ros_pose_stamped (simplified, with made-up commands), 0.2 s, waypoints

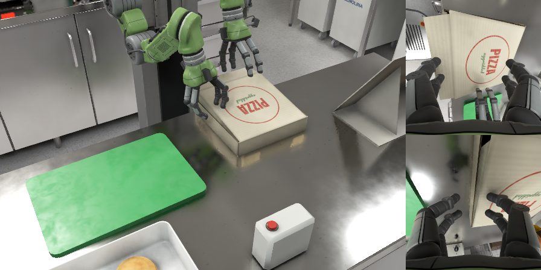R 445 -127 87, 23 18 -96, -9 98 17, 48, tips 18 -32 146, 18 32 147, -18 32 146, -18 -32 146. L 377 23 139, 34 2 -94, 94 5 34, 120, tips 18 68 146, 18 -68 146, -18 -68 147, -18 68 147. Base. Camera 1278 -630 780, -67 39 -63, 50 87 0
right_pose: {position: {x: 0.4446, y: -0.1270, z: 0.0866}, orientation: {x: -0.037, y: 0.988, z: 0.088, w: 0.120}}
right_gripper: {position: 0.0482}
right_thumb: {thumb_x: 0.0184, thumb_y: -0.0318, thumb_z: 0.1463}
right_index: {index_x: 0.0184, index_y: 0.0323, index_z: 0.1465}
right_middle: {middle_x: -0.0184, middle_y: 0.0315, middle_z: 0.1464}
right_ring: {ring_x: -0.0184, ring_y: -0.0317, ring_z: 0.1463}
left_pose: {position: {x: 0.3768, y: 0.0231, z: 0.1395}, orientation: {x: 0.677, y: 0.715, z: 0.125, w: 0.121}}
left_gripper: {position: 0.1201}
left_thumb: {thumb_x: 0.0183, thumb_y: 0.0681, thumb_z: 0.1465}
left_index: {index_x: 0.0184, index_y: -0.0681, index_z: 0.1464}
left_middle: {middle_x: -0.0184, middle_y: -0.0677, middle_z: 0.1465}
left_ring: {ring_x: -0.0184, ring_y: 0.0683, ring_z: 0.1466}
base: {forward: 0.0000, left: 0.0000, turn_left: 0.000}

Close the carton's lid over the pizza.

right_pose: {position: {x: 0.4446, y: -0.1269, z: 0.0865}, orientation: {x: -0.037, y: 0.988, z: 0.088, w: 0.120}}
right_gripper: {position: 0.0479}
right_thumb: {thumb_x: 0.0183, thumb_y: -0.0313, thumb_z: 0.1464}
right_index: {index_x: 0.0184, index_y: 0.0323, index_z: 0.1466}
right_middle: {middle_x: -0.0184, middle_y: 0.0318, middle_z: 0.1464}
right_ring: {ring_x: -0.0184, ring_y: -0.0314, ring_z: 0.1457}
left_pose: {position: {x: 0.3726, y: 0.0138, z: 0.1177}, orientation: {x: 0.699, y: 0.702, z: 0.094, w: 0.099}}
left_thumb: {thumb_x: 0.0183, thumb_y: 0.0682, thumb_z: 0.1464}
left_index: {index_x: 0.0184, index_y: -0.0677, index_z: 0.1463}
left_middle: {middle_x: -0.0184, middle_y: -0.0680, middle_z: 0.1469}
left_ring: {ring_x: -0.0184, ring_y: 0.0676, ring_z: 0.1462}
base: {forward: 0.0000, left: -0.0001, turn_left: 0.000}
